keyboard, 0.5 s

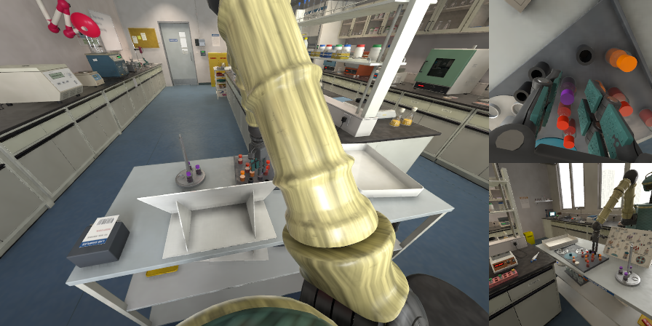R 71 514 659, 5 100 5, -68 0 73, 35. Base. Head -37 36. Camera 607, 0 59 81, 100 0 0

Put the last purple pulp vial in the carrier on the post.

> f26
